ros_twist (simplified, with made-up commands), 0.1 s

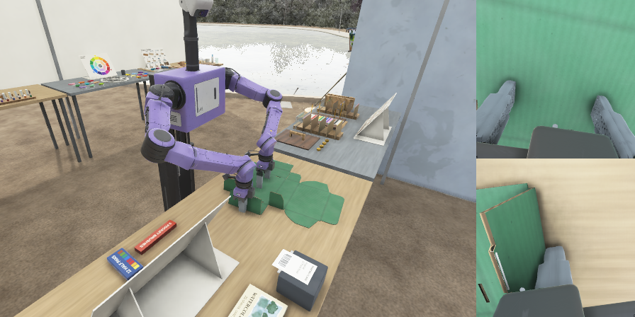R 451 -230 792, 0 0 -100, 8 -100 0, 0. L 441 10 795, 0 0 -100, 1 -100 0, 89. Base. Camera 833 -1007 1514, -41 77 -48, 88 48 3

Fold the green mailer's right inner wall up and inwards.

right_twist: {linear: {x: 0.000, y: 0.002, z: 0.062}, angular: {x: 0.24, y: 0.01, z: 0.08}}
right_gripper: {position: 0.000}
left_twist: {linear: {x: 0.000, y: 0.000, z: 0.000}, angular: {x: 0.00, y: 0.00, z: 0.00}}
left_gripper: {position: 0.090}
cmd_vel: {linear: {x: 0.000, y: 0.000}, angular: {z: 0.00}}
